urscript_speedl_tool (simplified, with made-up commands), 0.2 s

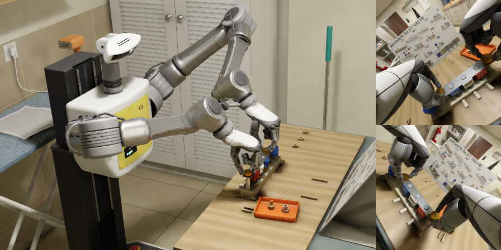R 135 848 1490, 4 100 0, 99 -4 -10, 9, tips 15 32 134, 17 67 135, 7 48 74, -11 43 66. L 206 847 1627, 4 100 -2, -86 4 52, 8, tips 16 -32 134, 17 -66 135, 7 -47 74, -11 -43 65. Base. Camera 954, -2 42 91, 100 6 0

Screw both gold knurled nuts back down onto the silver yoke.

right: speedl(in_tool([-0.001, -0.001, 0.003, 0.01, -0.06, 1.05]), a=5)
right: rq_move(255)
right: set_thumb([0.000, 0.010, 0.000])
right: set_index([0.001, -0.014, -0.003])
right: set_middle([0.000, 0.001, -0.013])
right: set_ring([0.000, 0.005, -0.014])
left: speedl(in_tool([0.002, 0.000, 0.001, 0.00, 0.02, 1.06]), a=5)
left: rq_move(255)
left: set_thumb([0.000, 0.000, 0.000])
left: set_index([0.000, 0.000, 0.000])
left: set_middle([0.000, -0.001, -0.014])
left: set_ring([0.000, -0.005, -0.005])
set_base([0.000, -0.001, 0.00])
